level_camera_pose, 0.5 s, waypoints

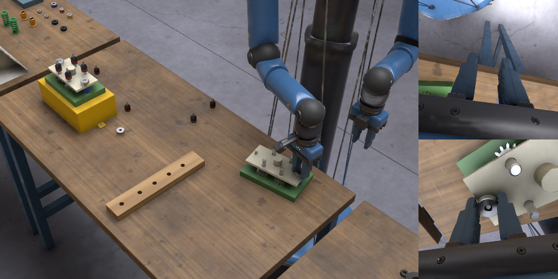R 268 1142 1088, 0 100 0, -59 0 81, 27. L 456 1096 1171, 0 100 0, 72 0 -69, 30. Base. Camera 1215, 0 68 73, 100 0 0
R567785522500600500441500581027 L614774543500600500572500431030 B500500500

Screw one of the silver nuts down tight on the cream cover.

R567785522500600500546500589000
